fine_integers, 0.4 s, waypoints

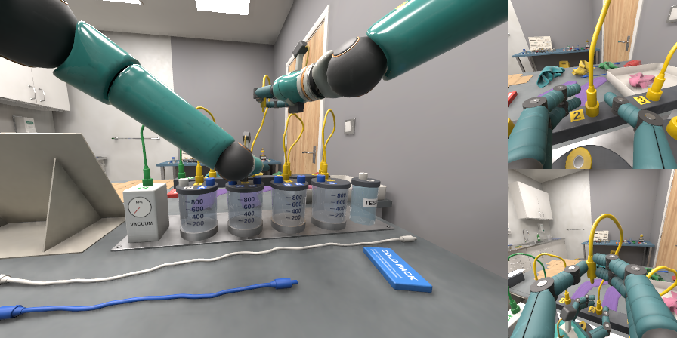R 656 103 355, 74 67 5, 67 -74 0, 7, tips 0 -14 144, 12 9 147, -12 11 145. L 732 162 170, 98 12 -16, 11 -99 -9, 33, tips 0 26 145, 12 -25 147, -12 -24 147. Base. Camera 198 22 240, 96 24 -14, 24 -97 0
65553,10334,35531,-17455,-6721,-18342,703,0,-1423,14421,1151,850,14651,-1152,1130,14508,73199,16200,17022,-22943,-378,-19445,3326,0,2585,14543,1152,-2469,14661,-1151,-2432,14680,0,0,0

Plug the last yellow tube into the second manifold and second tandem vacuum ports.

65359,10286,34331,-17469,-6715,-18330,0,0,312,13611,1151,-802,13882,-1152,-24,14028,71792,16060,17422,-23140,-420,-19265,3193,0,2559,14552,1151,-2357,14622,-1152,-2393,14712,-6,9,0
